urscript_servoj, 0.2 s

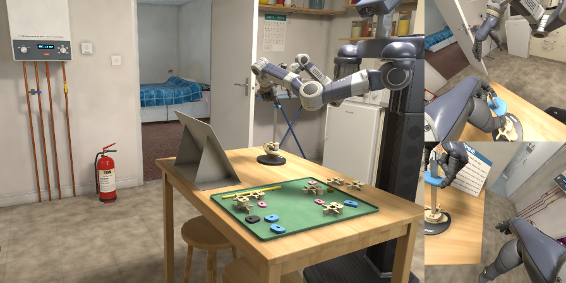R joints 101 60 -56 117 73 -94 0, 352 -422 1038, 0 0 -100, 100 0 0, 96, tips 15 -12 123, 21 106 124, 4 106 125, -13 107 122, -28 104 102. L joints -18 76 -46 45 87 -91 -31, 423 -201 1032, -38 4 -92, 11 99 -1, 29, tips 15 -16 124, 15 -75 126, 6 -45 63, -10 -42 56, -22 -42 51. Torso joints 582. Base. Camera 822 1497 1275, -5 -97 -25, -100 5 1
servoj([1.7625, 1.0512, -0.9731, 2.0488, 1.2708, -1.6490, 0.0086]) # right
rq_move(0) # right
set_thumb([0.015, -0.012, 0.123]) # right
set_index([0.021, 0.106, 0.124]) # right
set_middle([0.004, 0.106, 0.125]) # right
set_ring([-0.013, 0.107, 0.122]) # right
set_little([-0.028, 0.104, 0.102]) # right
servoj([-0.3228, 1.3229, -0.8032, 0.7791, 1.5241, -1.5927, -0.5440]) # left
rq_move(179) # left
set_thumb([0.015, -0.016, 0.124]) # left
set_index([0.015, -0.075, 0.126]) # left
set_middle([0.006, -0.045, 0.063]) # left
set_ring([-0.010, -0.042, 0.056]) # left
set_little([-0.022, -0.042, 0.051]) # left
set_torso([0.582])
set_base([0.000, 0.000, 0.0000])

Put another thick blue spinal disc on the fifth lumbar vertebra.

servoj([1.7628, 1.0522, -0.9718, 2.0487, 1.2724, -1.6497, 0.0087]) # right
servoj([-0.3193, 1.2351, -0.8194, 0.7766, 1.4921, -1.5342, -0.6043]) # left
rq_move(220) # left
set_thumb([0.016, -0.029, 0.122]) # left
set_index([0.017, -0.063, 0.124]) # left
set_little([-0.021, -0.041, 0.051]) # left
